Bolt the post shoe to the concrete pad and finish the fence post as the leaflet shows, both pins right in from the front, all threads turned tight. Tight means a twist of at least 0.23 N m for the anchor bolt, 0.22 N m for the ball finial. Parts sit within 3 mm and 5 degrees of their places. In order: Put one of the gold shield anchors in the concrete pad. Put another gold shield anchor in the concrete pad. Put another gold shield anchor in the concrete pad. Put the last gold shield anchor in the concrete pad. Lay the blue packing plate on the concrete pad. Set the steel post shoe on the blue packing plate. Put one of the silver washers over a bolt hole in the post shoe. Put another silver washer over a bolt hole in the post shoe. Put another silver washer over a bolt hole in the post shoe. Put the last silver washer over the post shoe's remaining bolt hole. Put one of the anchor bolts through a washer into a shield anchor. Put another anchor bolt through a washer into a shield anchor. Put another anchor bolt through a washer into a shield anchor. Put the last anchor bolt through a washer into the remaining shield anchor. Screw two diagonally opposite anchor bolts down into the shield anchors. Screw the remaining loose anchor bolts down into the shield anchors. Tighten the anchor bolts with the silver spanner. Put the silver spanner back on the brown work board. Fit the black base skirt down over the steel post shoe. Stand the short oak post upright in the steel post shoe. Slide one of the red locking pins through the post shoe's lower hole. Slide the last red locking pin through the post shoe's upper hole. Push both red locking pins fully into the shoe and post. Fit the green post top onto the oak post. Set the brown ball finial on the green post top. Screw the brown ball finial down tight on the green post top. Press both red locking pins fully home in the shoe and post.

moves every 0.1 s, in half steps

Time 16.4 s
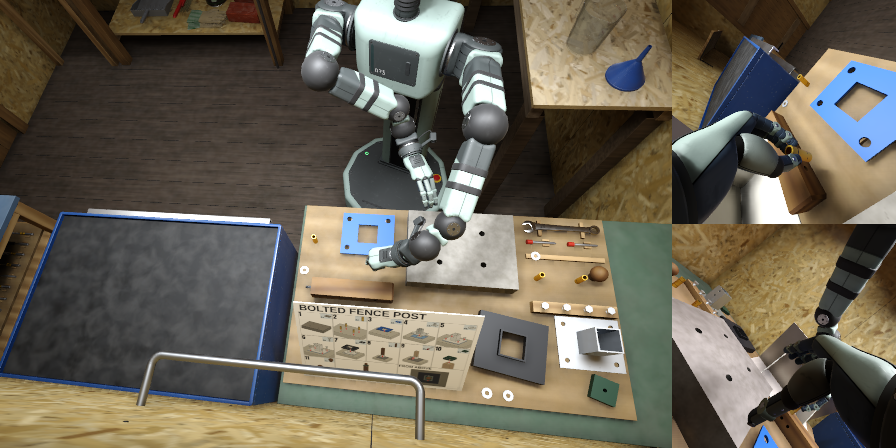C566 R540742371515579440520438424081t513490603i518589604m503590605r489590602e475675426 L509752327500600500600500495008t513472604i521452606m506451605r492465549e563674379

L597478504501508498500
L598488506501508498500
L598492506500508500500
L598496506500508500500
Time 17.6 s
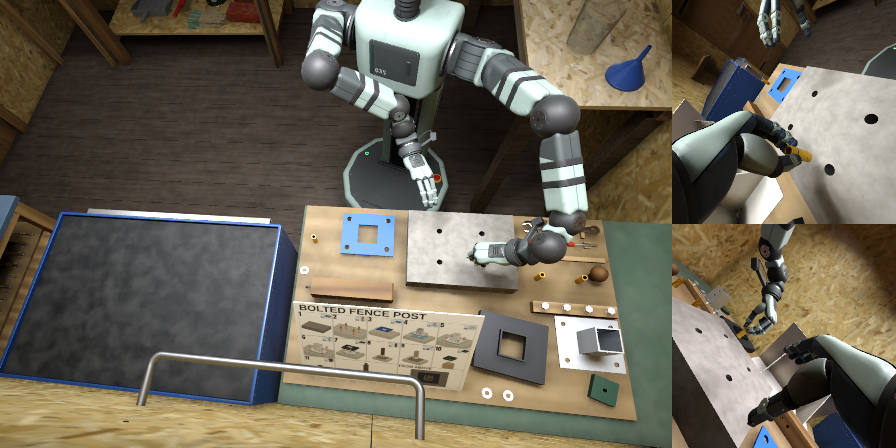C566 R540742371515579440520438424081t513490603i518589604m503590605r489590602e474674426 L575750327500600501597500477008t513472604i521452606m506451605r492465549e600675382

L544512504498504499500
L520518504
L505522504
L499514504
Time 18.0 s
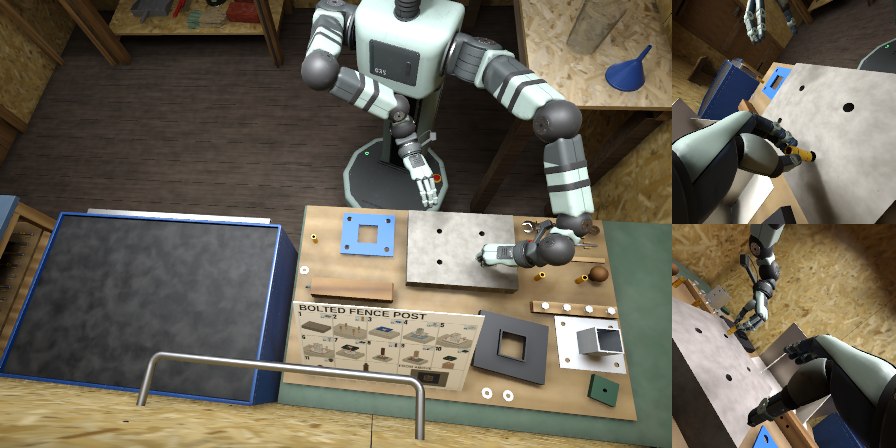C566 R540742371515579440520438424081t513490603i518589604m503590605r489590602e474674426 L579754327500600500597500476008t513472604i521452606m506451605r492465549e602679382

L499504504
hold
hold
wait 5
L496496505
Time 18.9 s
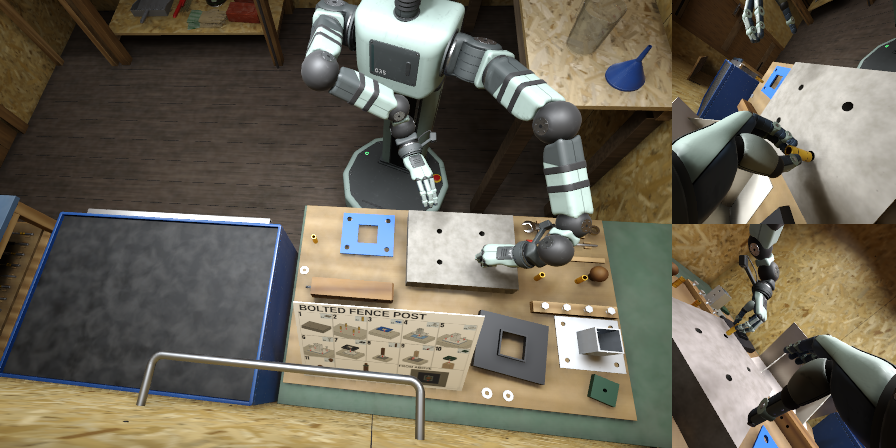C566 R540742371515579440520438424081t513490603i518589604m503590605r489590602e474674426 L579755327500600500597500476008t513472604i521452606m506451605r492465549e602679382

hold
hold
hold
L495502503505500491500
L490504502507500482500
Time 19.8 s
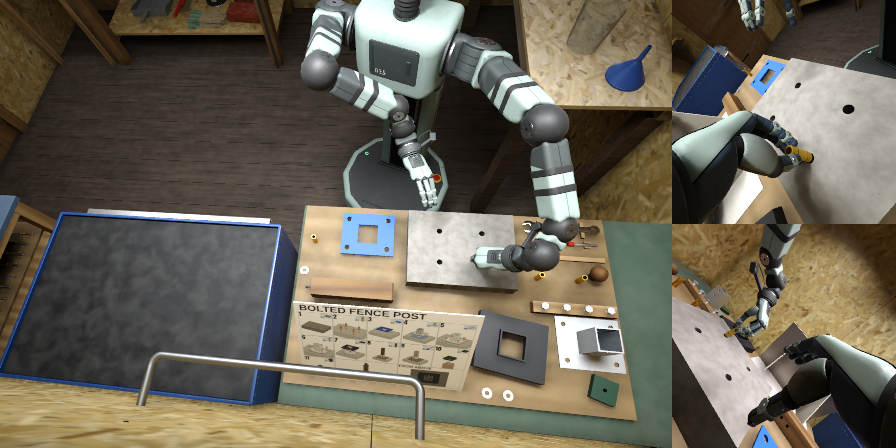C566 R540742371515579440520438424081t513490603i518589604m503590605r489590602e474674426 L577756327514599506596487476008t513472604i521452606m506451605r492465549e595678380

L499502504500500500500i498506498m500504498r500499499
L496502502
L493500502
L495498503
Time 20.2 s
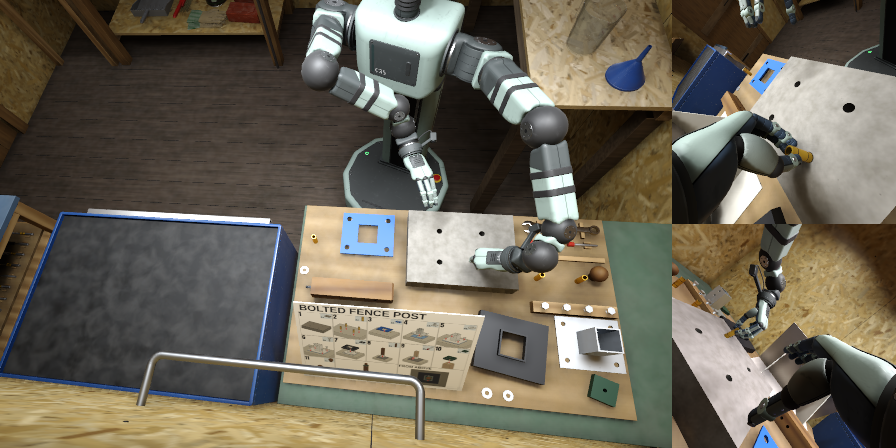C566 R541742371515579440520438424081t513490603i518589604m503590605r489590602e474674426 L577757327515599506596487476008t513472605i520452606m506451605r492464548e595679379

L499496504496500507500
L505496507493500515500
L509498508491500519500
L508498509491500519500
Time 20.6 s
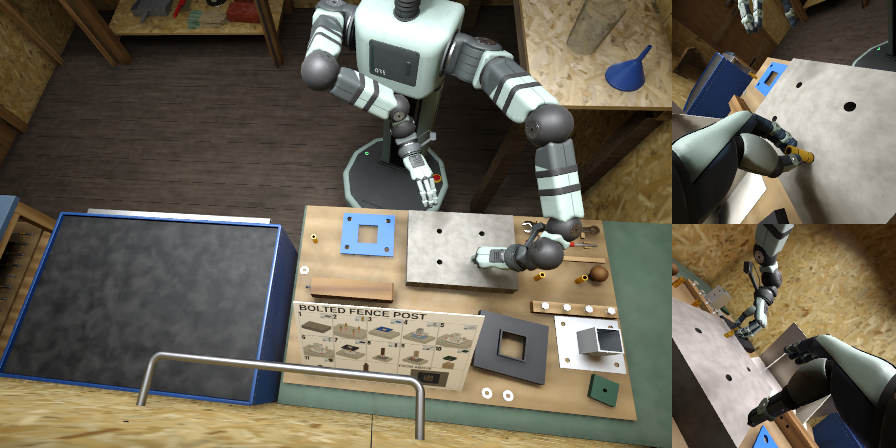C566 R540742371515579440520438424081t513490603i518589604m503590605r489590602e474674426 L577757327505600502597495476008t513472605i520452606m506451605r492464548e599680380

L506498508495500512500
L502500507
hold
L497500503
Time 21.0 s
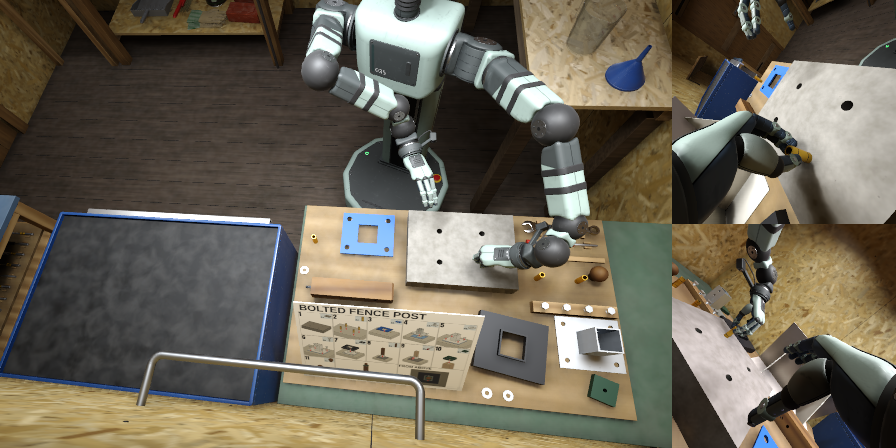C566 R540742371515579440520438424081t513490603i518589604m503590605r489590602e474674426 L578757328500600500597500476008t513472605i520452606m506451605r492464548e602680381

L499500504
hold
hold
hold
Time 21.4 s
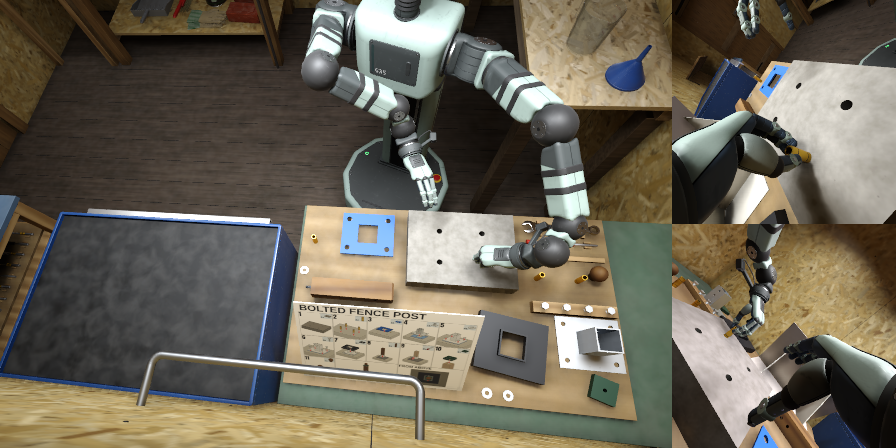C566 R540742371515579440520438424081t513490603i518589604m503590605r489590602e474674426 L578758328500600501597500476008t513472605i520452606m506451605r492464548e602681381

hold
L499506504
L499514504
L499516504
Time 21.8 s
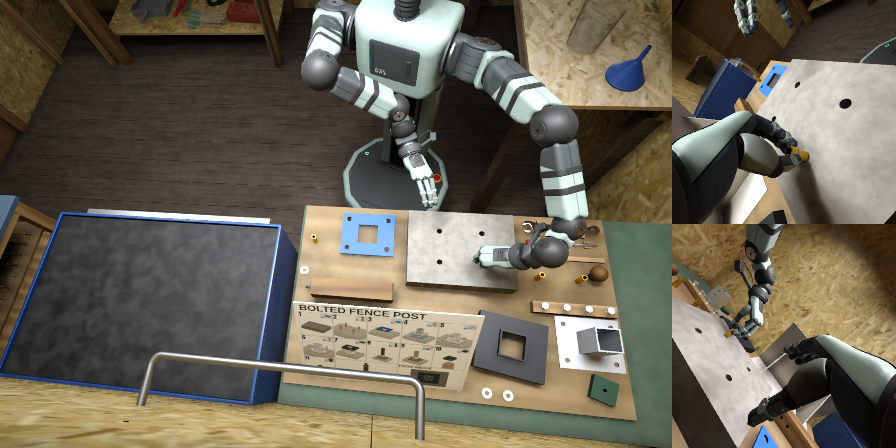C566 R540742371515579440520438424081t513490603i518589604m503590605r489590602e474674426 L578759328500600501597500476008t513472605i520452606m506451605r492464548e601682381

L499516504
L497514503
L497514503t500493498i500504499m499502499
Lt500498500i500501500m500501500
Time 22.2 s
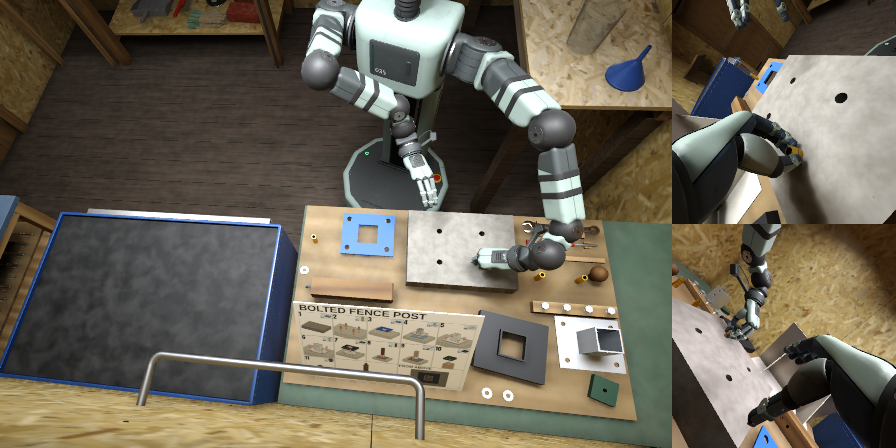C566 R540742371515579440520438424081t513490603i518589604m503590605r489590602e474674426 L578763328500600501597500476008t513473605i520452606m506452605r492464548e601684380

Lt500499500i500499500m500499500
Lt500500499
Lt500500499i500499500m500498500
Li500498500
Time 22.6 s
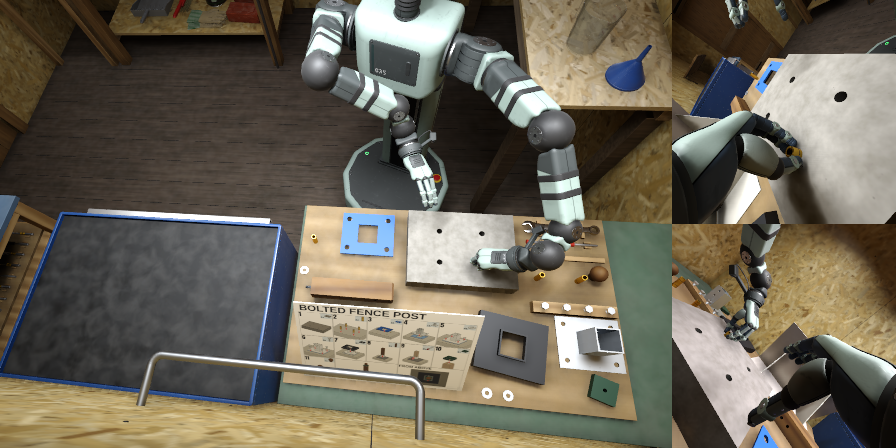C566 R540742371515579440520438424081t513490603i518589604m503590605r489590602e474674426 L578763328500600501597500476012t512475605i520451606m506450605r492464548e601685380

L499498504t500502500i500496500m500496500
Lt500506500i500492500m500493500r500501502
Lt501506500i500493500r500501504
Lt500503500r500502505
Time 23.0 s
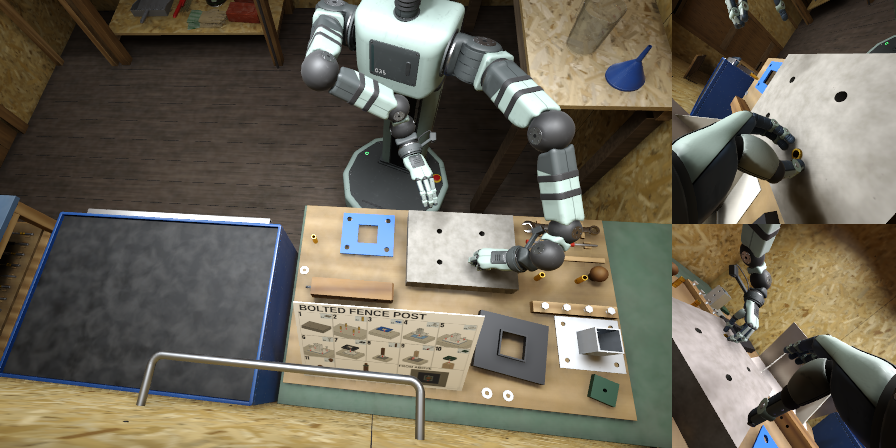C566 R540742371515579440520438424081t513490603i518589604m503590605r489590602e474674426 L578763328500600501597500476023t513480605i520444606m506444605r492465550e601685380

Lt500499500r500501505
hold
Lr500500502
hold
Lr500500501
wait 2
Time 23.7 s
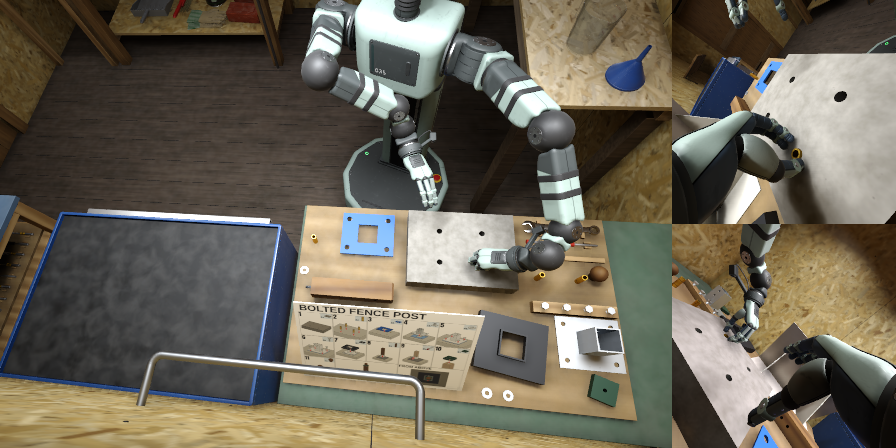C566 R540742371515579440520438424081t513490603i518589604m503590605r489590602e474674426 L578763328500600501597500476023t513479605i520443606m506443605r492466555e601685380

R482506487e487498502 L500476506
R464512469e485488505 L505458504498496499500t500501500i500499499m500499500
R445516450498502499500e483486507 L521462500498484499500t500503500i500497499m500496500
R436522439e483492504 L545476497500474500500i500497500
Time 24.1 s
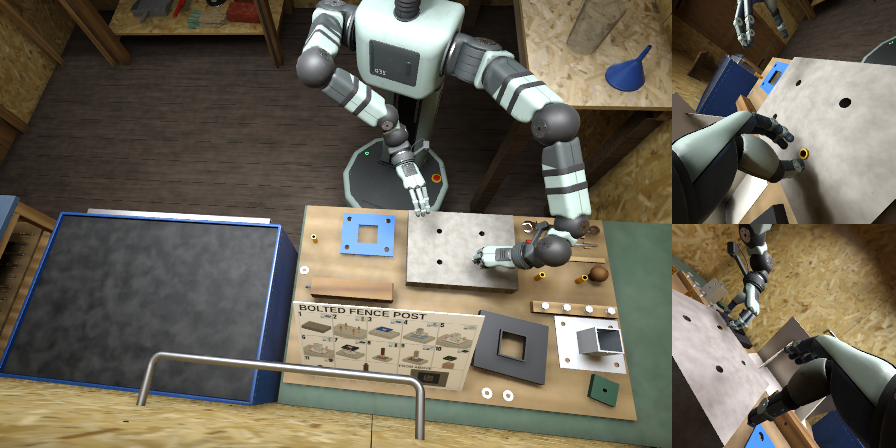C566 R533744364515579440519438424081t513490603i518589604m503590605r489590602e471673427 L580757327501600500598499481026t513480605i520442605m506441605r492466555e603680382

R436522434e492500501 L562488495502468501500
R440520438e487512497 L566496494500464500500
R451516453e477522496 L566498494500462500500
R464510469500502497500e483522496 L565496495500462500500
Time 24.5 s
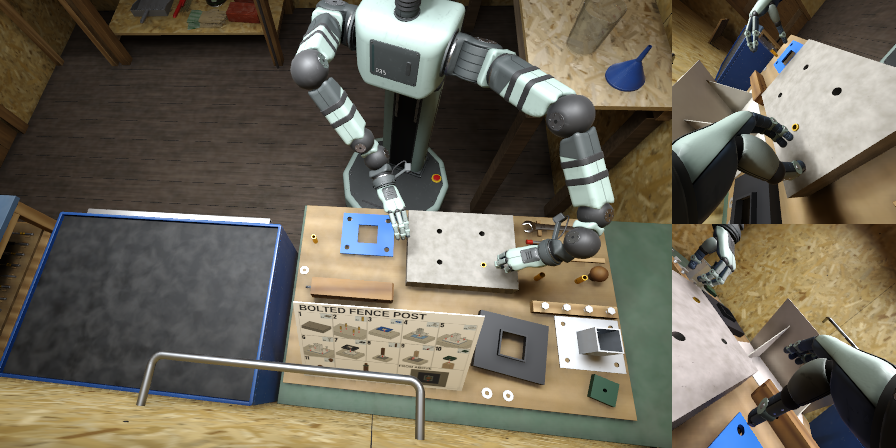C566 R521749352514578440520438424081t513490603i518589604m503590605r489590602e467674427 L593756325500600501600500504030t512482605i520439605m506439605r492466555e611679386

R481504486e493514496 L565496495498462499500
L568496495498462499500
L566496494500462500500
L566498494500462500500
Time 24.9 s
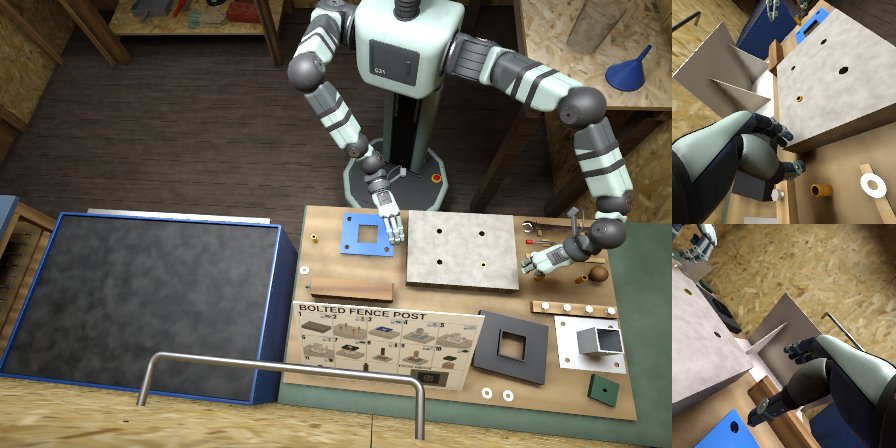C566 R518750349515578440518438424081t513490603i518589604m503590605r489590602e466676426 L610756323500600501593500537030t512482605i520439605m506439605r492466555e618679390

L565498495498464499500
L566496494498462499500
L563494494500462500500
L565496495500462500500
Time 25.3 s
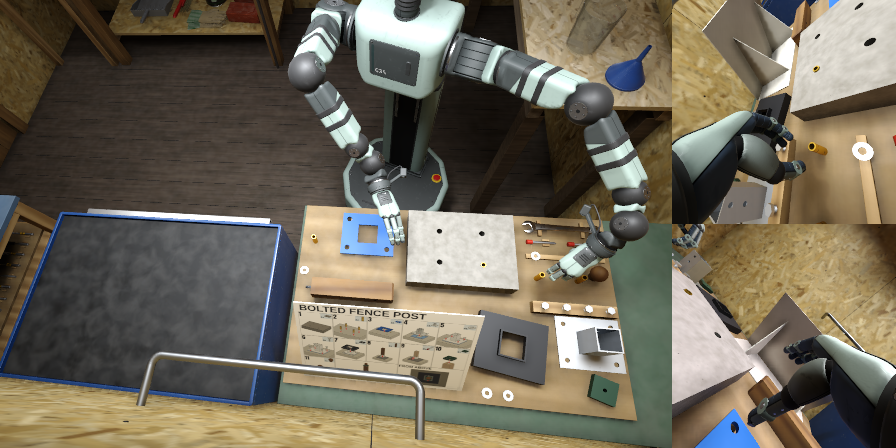C566 R518750349515578440518438424081t513490603i518589604m503590605r489590602e466676426 L624756320499600501579500562030t512482605i520439605m506439605r492466555e623681394

L566496494498462499500
L565498495498464499500
L562496495500464500500
L555498495500468500500
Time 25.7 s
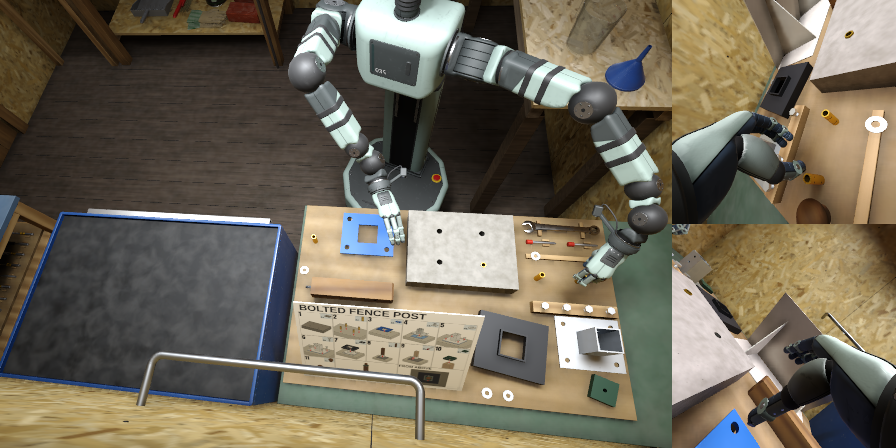C566 R518750349515578440518438424081t513490603i518589604m503590605r489590602e466676426 L639756318499600501558500581030t512482605i520439605m506439605r492466555e626684396

L537508497498478499500
L520518501498488499500
L507512504
hold
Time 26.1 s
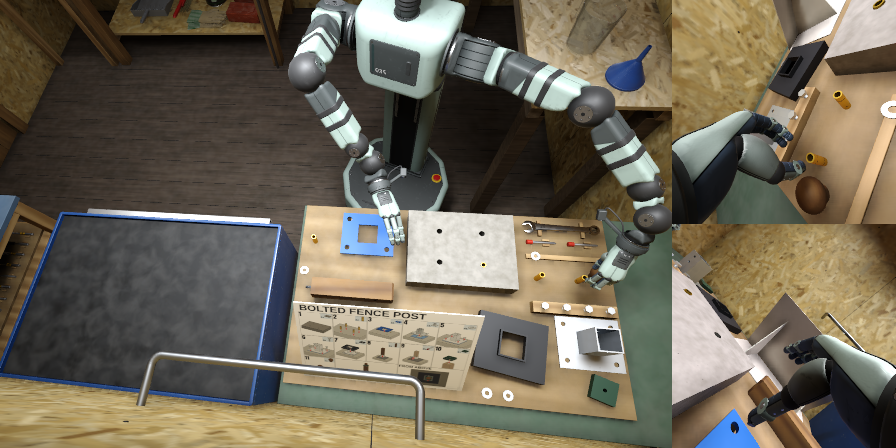C566 R518750349515578440518438424081t513490603i518589604m503590605r489590602e466676426 L645759317499600500548500588030t512482605i520439605m506439605r492466555e628687397

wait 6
L496496505
hold
hold
hold
L498516509
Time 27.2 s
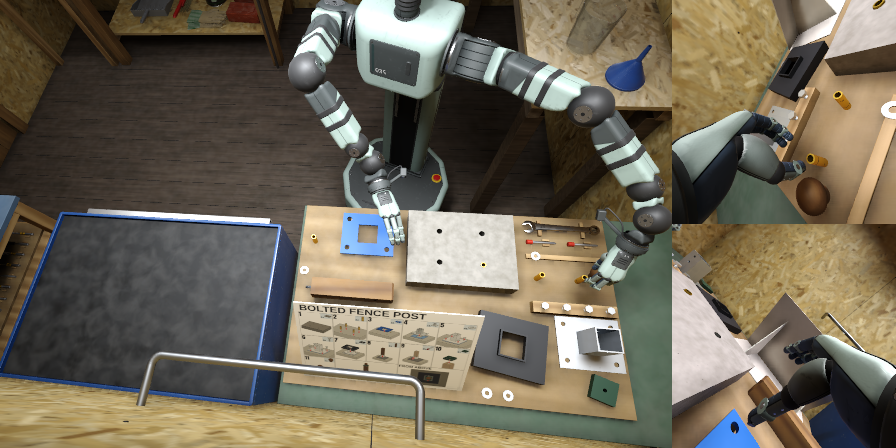C566 R518750349515578440518438424081t513490603i518589604m503590605r489590602e466676426 L645759317500600500548500588030t512482605i520439605m506439605r492466555e627687397

L498534509
L499538507
L499532507501500498500
L498528506
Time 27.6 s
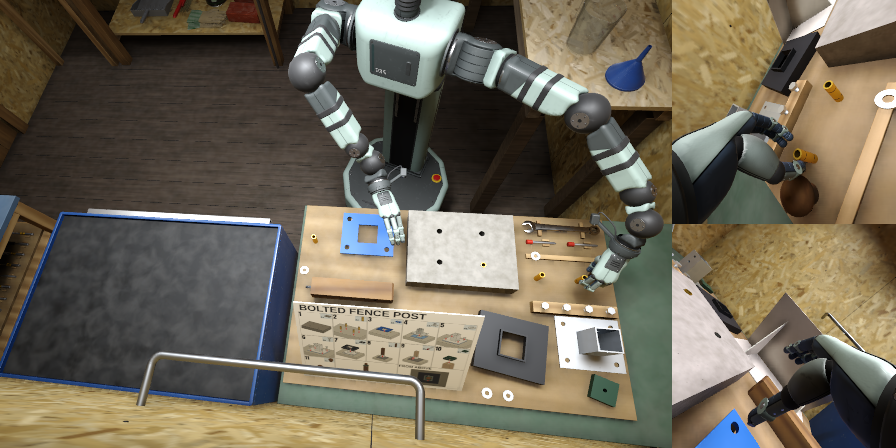C566 R518750349515578440518438424081t513490603i518589604m503590605r489590602e466676426 L645767318500600501548499587030t512482605i520439605m506439605r492466555e628692396

L496522505
L498512506
hold
hold
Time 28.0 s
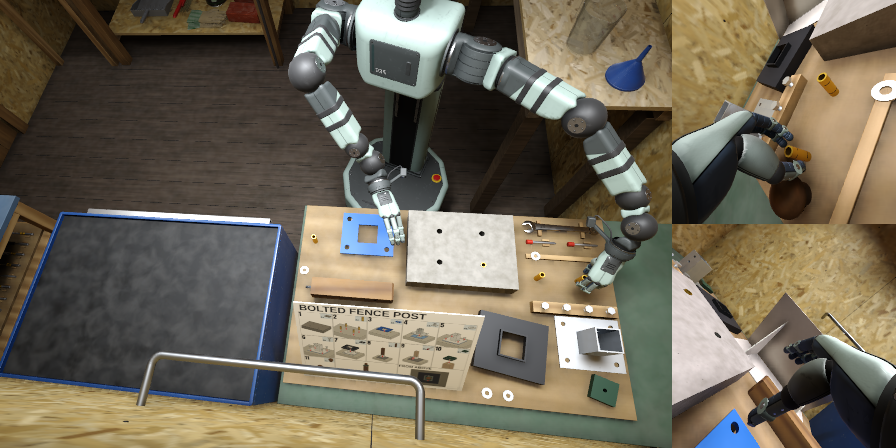C566 R518750349515578440518438424081t513490603i518589604m503590605r489590602e466676426 L646771318500600501548499587030t512482605i520439605m506439605r492466555e627695395

L496496505t500497500i500502500m500501500
Lt500494500i500506500m500505500
Lt500494500
Lt500495500i500506500m500505500
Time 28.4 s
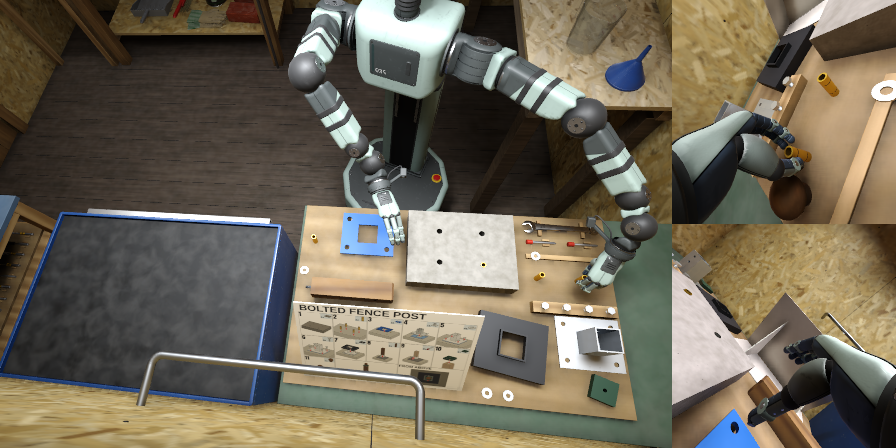C566 R518750349515578440518438424081t513490603i518589604m503590605r489590602e466676426 L645771317500600501548499587020t513476605i520445606m506443605r492466555e627696395

Lt500496500i500506500m500505500
Lt500496500i500506500m500505500
Lt500495500i500506500m500505500
Lt500495500i500506500m500505500
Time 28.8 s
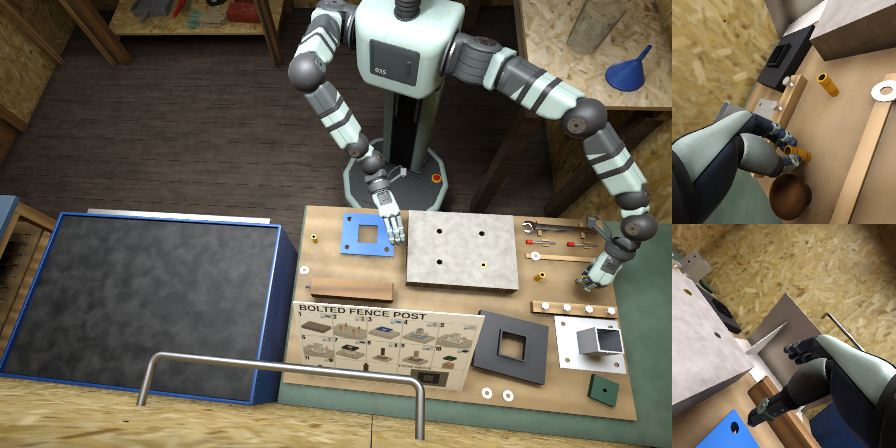C566 R518750349515578440518438424081t513490603i518589604m503590605r489590602e466676426 L645771317500600501548499587010t513472605i521451606m506449605r492466555e627696395

Lt500500499i500504500m500503500
Lt500495498i499503499m499501499
Lt501491497i498503498m499502498r500500497
hold
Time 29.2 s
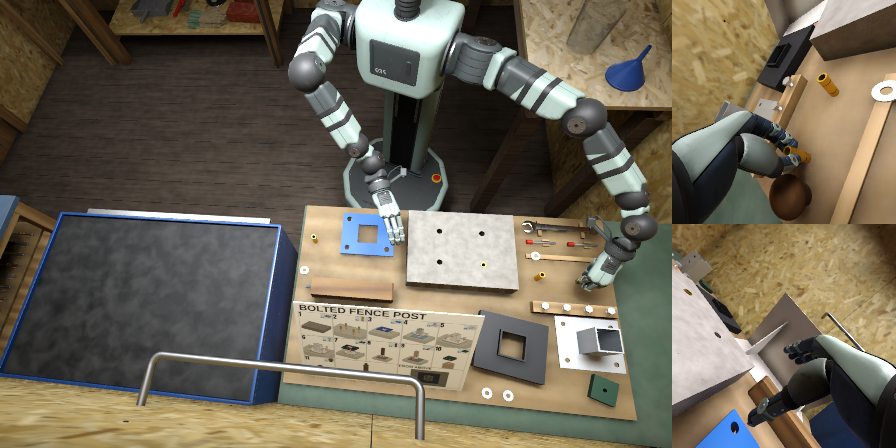C566 R518750349515578440518438424081t513490603i518589604m503590605r489590602e466676426 L645771317500600501548499587008t512472604i520453606m505449605r492466555e627696395

Li499503499m500503499
Li499504499r500500498
Lm500504499r500500498
L498492506r500500498
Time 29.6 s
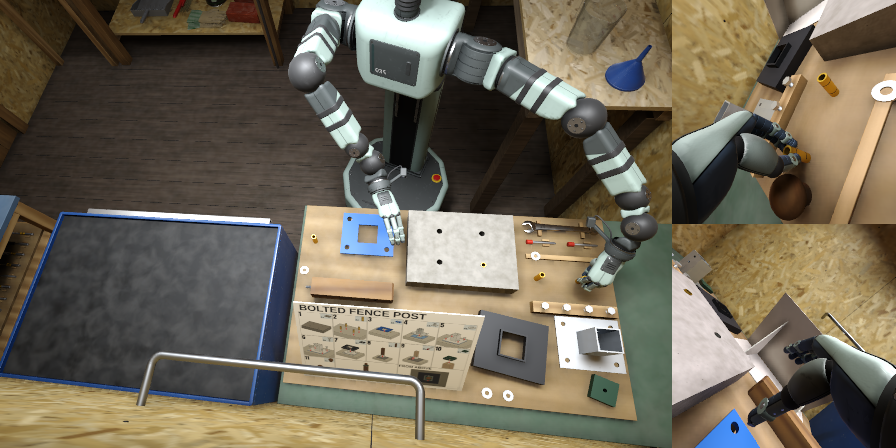C566 R518750349515578440518438424081t513490603i518589604m503590605r489590602e466676426 L645771317500600501548499587008t513471604i520452606m505449605r492466551e627696395

L496476505
L490458505r500499498
L475448507500504500500
L454450510500510500500
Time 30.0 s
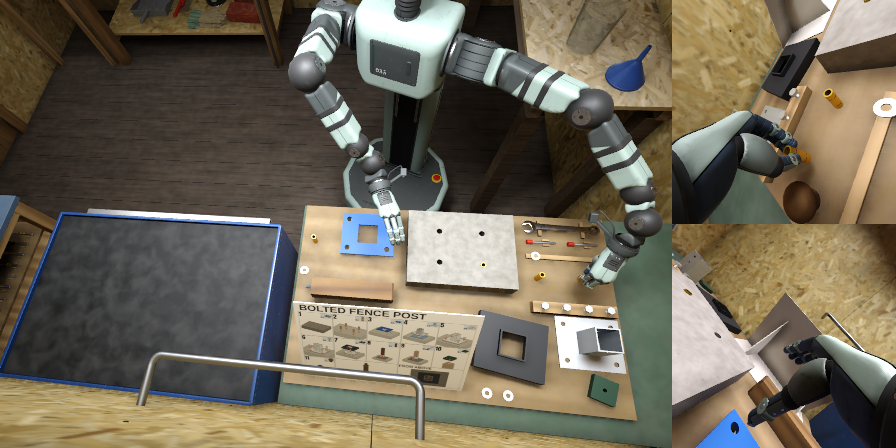C566 R518750349515578440518438424081t513490603i518589604m503590605r489590602e466676426 L643764318500600501550499587007t513471604i520452606m505450605r492465549e627688396

L432452515500516500500e485432505
L415454516500520500500
L409458517500522500500
L406462517500522500500
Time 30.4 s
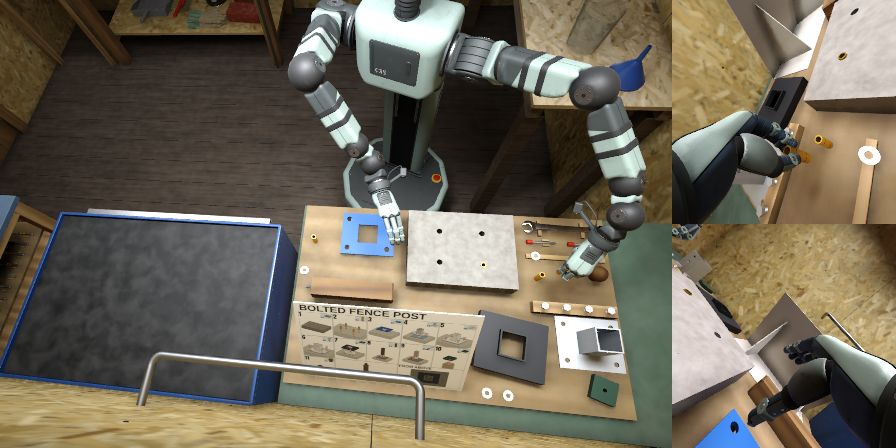C566 R518750349515578440518438424081t513490603i518589604m503590605r489590602e466676427 L624754321500600500563500578007t513471604i520452606m505450605r492465549e622672397

L402470516500522500500
L398476515500524500500
L398486515500524500500
L398494515500524500500
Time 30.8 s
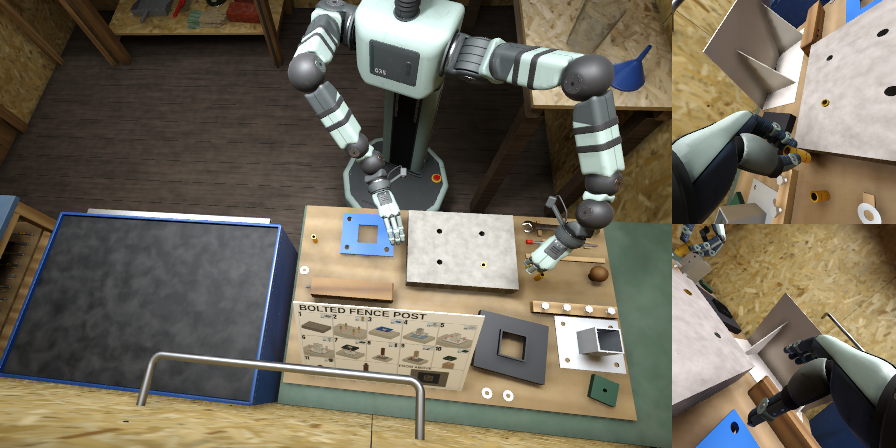C566 R518750349515578440518438424081t513490603i518589604m503590605r489590602e466676426 L601750324501600500576499565007t513471604i520452606m505450605r492465549e613662396

L396498516500524500500
L396496516500524503500t500493498r500499499
L398496515500524503500
L399498516500524500500
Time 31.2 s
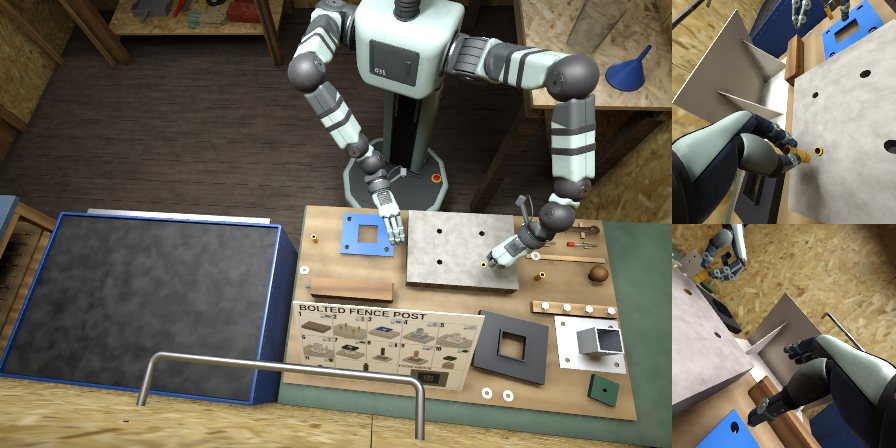C566 R518750349515578440518438424081t513490603i518589604m503590605r489590602e466676426 L581750326500600500585500552007t512471604i520453606m505450605r492464548e603658393

L398498515500524500500
L399498513500522500500
L403498514500522500500
L410500515500522500500
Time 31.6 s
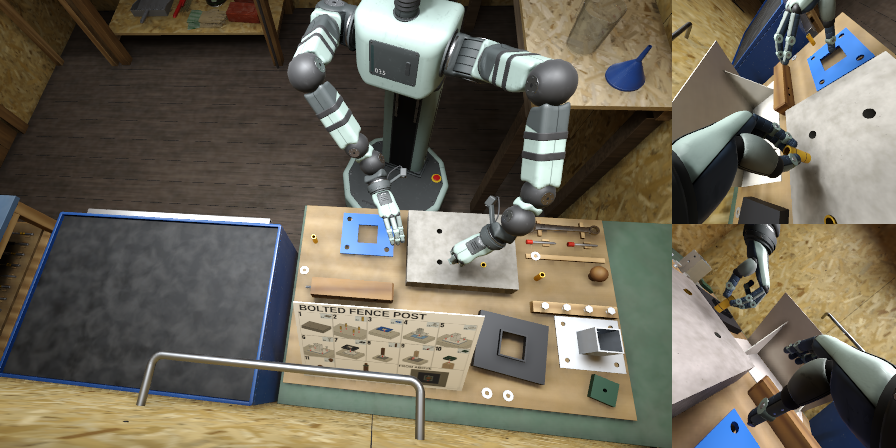C566 R518750349515578440518438424081t513490603i518589604m503590605r489590602e466676426 L557750330501600500594499534007t512471604i520453606m505450605r492464548e592657389

L431504512500516500500
L455510509499510502500
L476518506
L493522502
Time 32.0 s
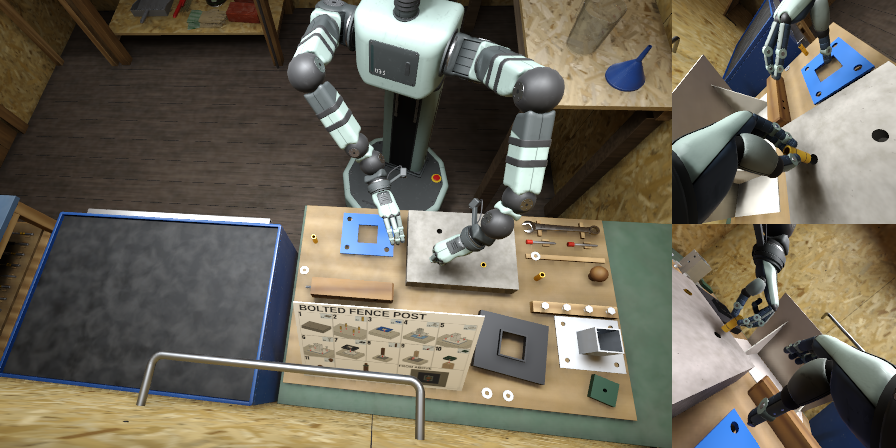C566 R518750349515578440518438424081t513490603i518589604m503590605r489590602e466676426 L548753331500600500596500528007t512471604i520453606m505450605r492464548e586659387

L500514503
hold
L499498504
hold
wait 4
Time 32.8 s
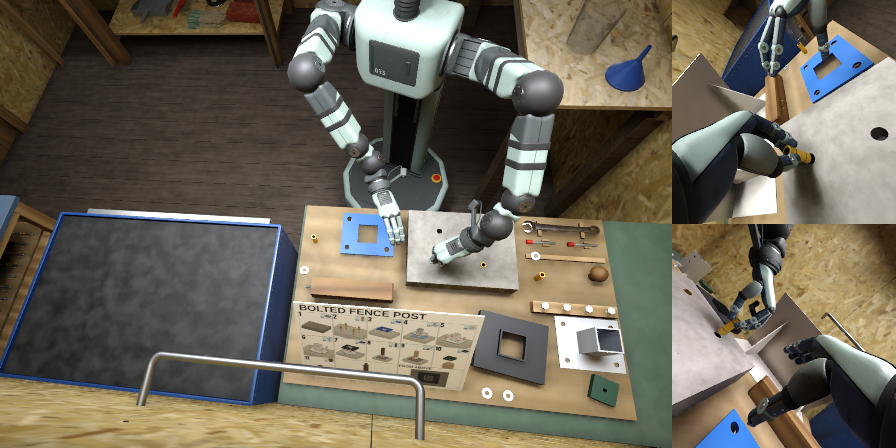C566 R518750349515578440518438424081t513490603i518589604m503590605r489590602e466676426 L548755331500600500596500528007t512471604i520453606m505450605r492464548e586660386

L500498503
L502498501
hold
hold
hold
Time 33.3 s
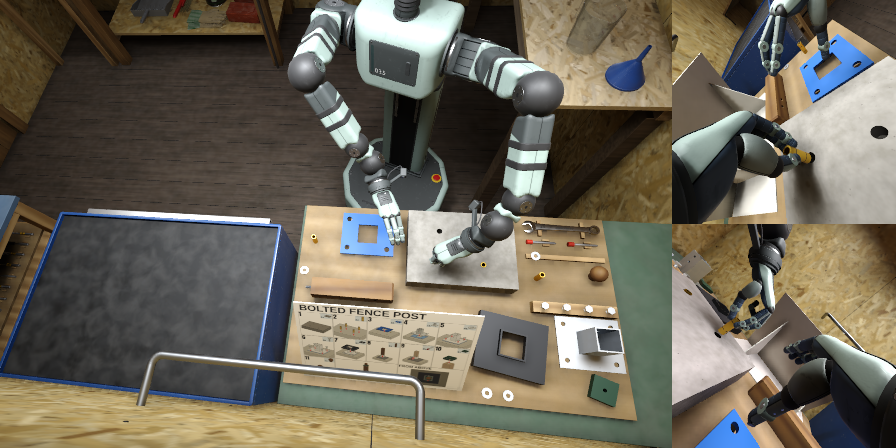C566 R518750349515578440518438424081t513490603i518589604m503590605r489590602e466676426 L549755331500600500596500528007t512471604i520453606m505450605r492464548e586660386

L499502502508500499500
L500504500514500499500
L501504498514500499500
L500504500513500498500
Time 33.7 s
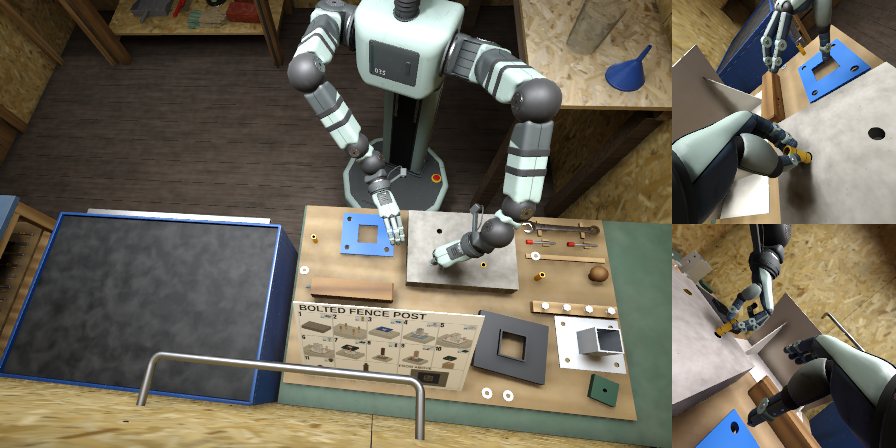C566 R518750349515578440518438424081t513490603i518589604m503590605r489590602e466676426 L549756330501600509596497528007t512471604i520453606m505449605r492464548e586663384

L499504502
L497504503
L496500502
L497500500
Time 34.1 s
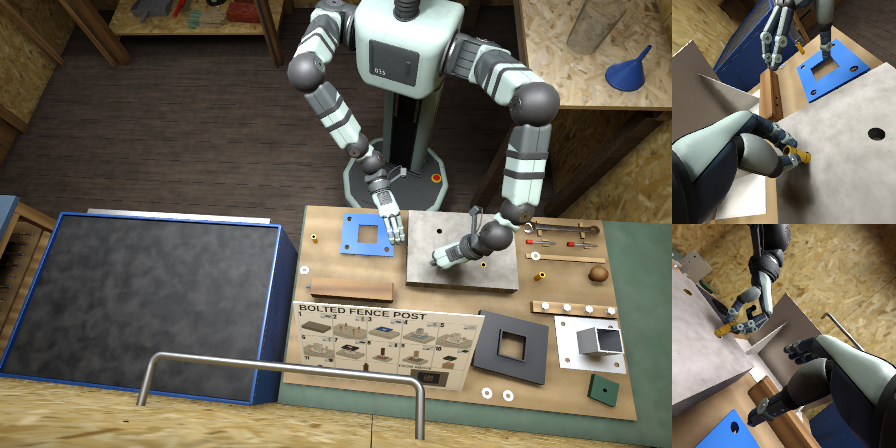C566 R518750349515578440518438424081t513490603i518589604m503590605r489590602e466676426 L548757330502599511596495528007t512471604i520453606m505449605r492464548e586665383

L497500497
L498500499499500502500
L500500506493500505500
L502498510487500509500
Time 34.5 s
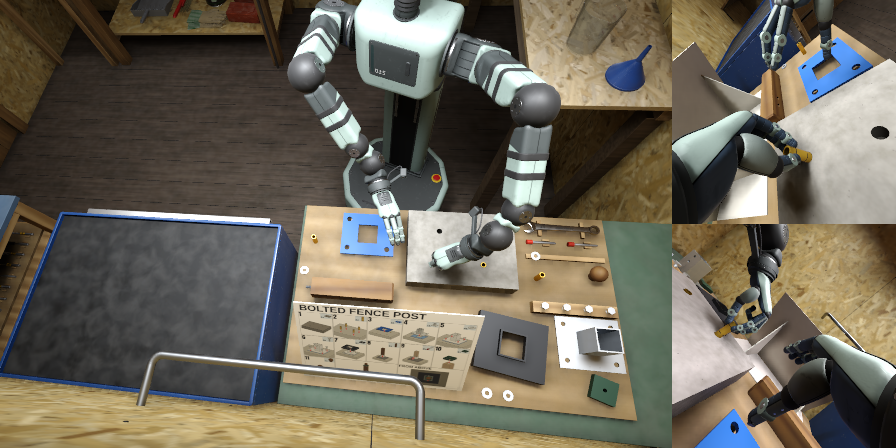C566 R518750349515578440518438424081t513490603i518589604m503590605r489590602e466676426 L548757330499600508596499528007t512471604i520453606m505449605r492464548e586665383

L505496512482500511500
L505498512482500511500i500505498m500505497
L503500508
L502500504
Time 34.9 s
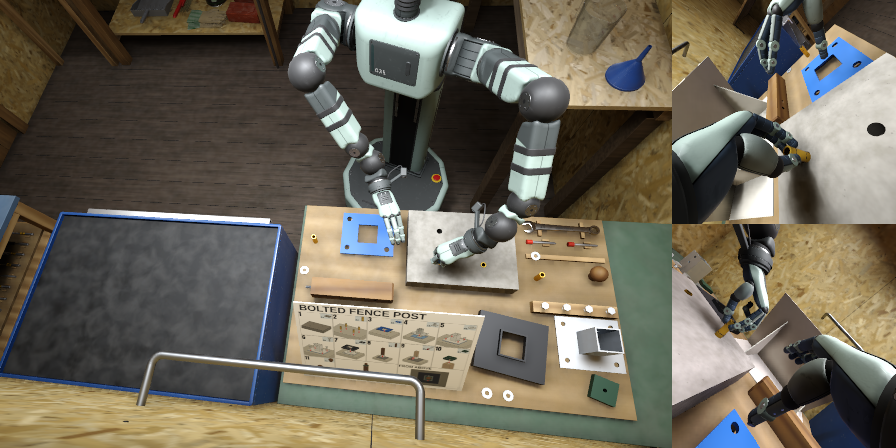C566 R518750349515578440518438424081t513490603i518589604m503590605r489590602e466676426 L549757331493600498596508528007t512471604i521454605m505450604r492464548e590664384

L500502503
L499502504
hold
hold
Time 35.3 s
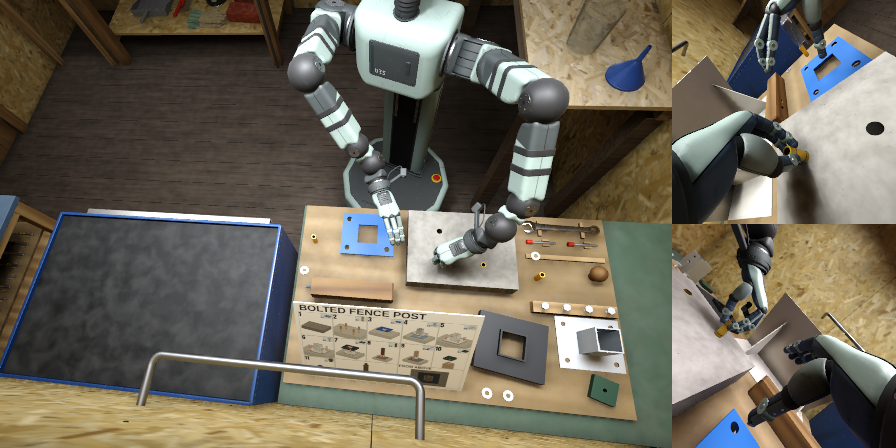C566 R518750349515578440518438424081t513490603i518589604m503590605r489590602e466676426 L549758331493600499596507528007t512472604i521454605m505450604r492464548e590664384

hold
hold
hold
L500510503
L500520503
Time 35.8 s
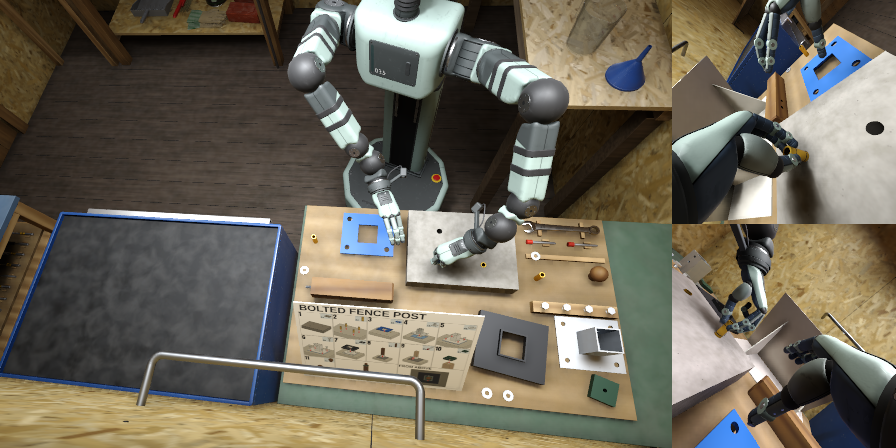C566 R518750349515578440518438424081t513490603i518589604m503590605r489590602e466676426 L549758331493600499596507528007t512472604i521454605m505450604r492464548e590665384

L500524503
L499522504t501495499i499502499m500503499
L499512504t500498500i500501500m500501500
Lt500501500i500500499m500499500
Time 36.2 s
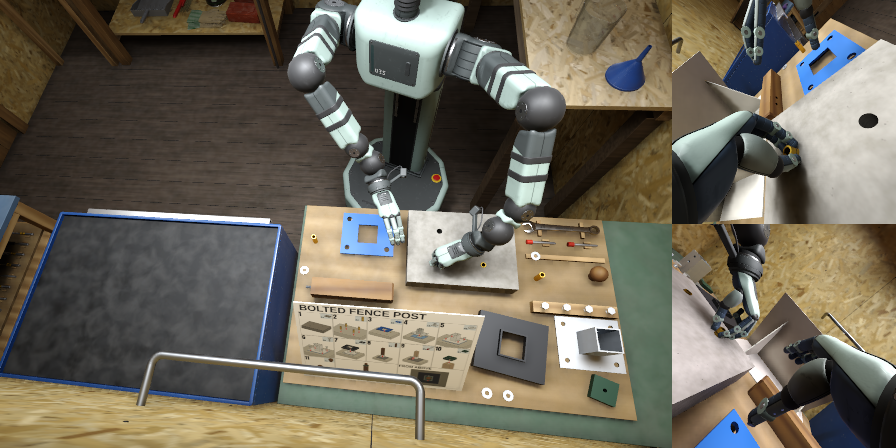C566 R518750349515578440518438424081t513490603i518589604m503590605r489590602e466676426 L549764331493600499596507528008t512472605i521453605m505450605r492464548e590668382

Li500500499
L500500503t500501500i500499500
Lt500501500m500499500
Lt500504500i500497500m500497500
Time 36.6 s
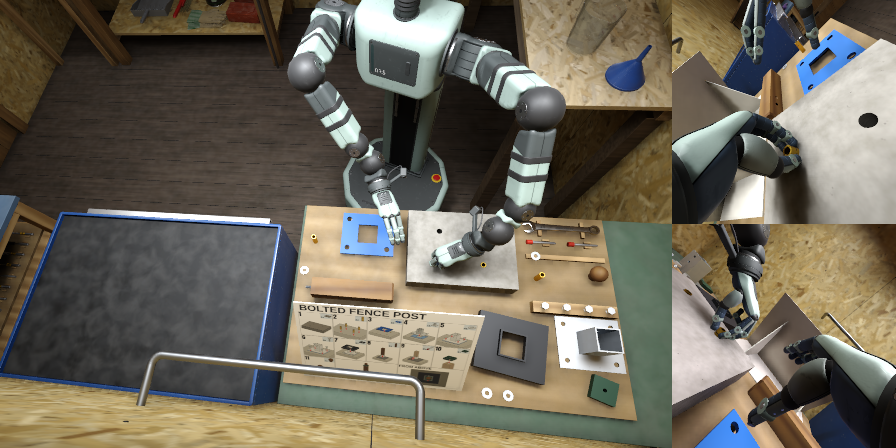C566 R518750349515578440518438424081t513490603i518589604m503590605r489590602e466676426 L549764331493600499596507528010t512472604i521452605m505448605r492464548e590668382

Lt500508500i500491500m500493500r500501502
Lt500510500i499491500m500493500r500501504
Lt500509500m500496500r500501505
Lt500507500i499498500m500500501r500501504
